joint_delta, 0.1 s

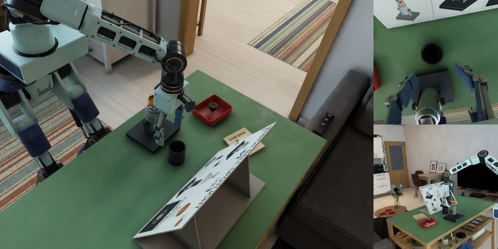R joints 29 58 58 88 -53 64 -143, 585 68 881, 1 0 -100, 8 -100 0, 88. Torso joints 340. Base. Camera 1016 -513 1670, -37 58 -72, 79 61 9

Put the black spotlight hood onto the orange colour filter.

R488511490487499508501500 B500500500
